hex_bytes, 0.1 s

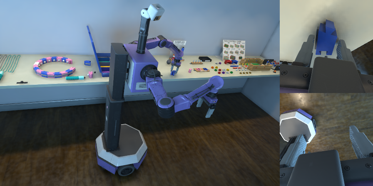R 509 687 902, 0 100 0, 30 0 -95, 94. L 514 892 1824, 0 100 0, 84 0 -55, 49. Base. Camera 937, 8 56 82, 99 -14 0

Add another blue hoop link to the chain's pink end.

800800800800800800000800800800800800800E65800800800
